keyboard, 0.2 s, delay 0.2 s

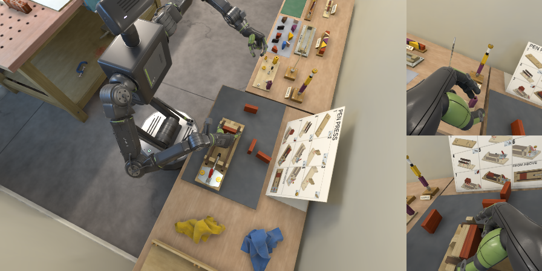R 113 942 439, 30 62 73, 91 4 -40, 62, tips 15 -5 124, 14 99 125, 6 44 71, -10 40 61, -22 40 55. L 265 820 811, 11 58 -80, -99 0 -14, 27, tips 15 -26 124, 24 -68 125, 7 -68 125, -10 -40 66, -21 -39 59. Base. Camera 1030, -2 92 40, 100 2 0

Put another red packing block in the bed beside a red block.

R> r17 s8 x1 ring 0 0 1
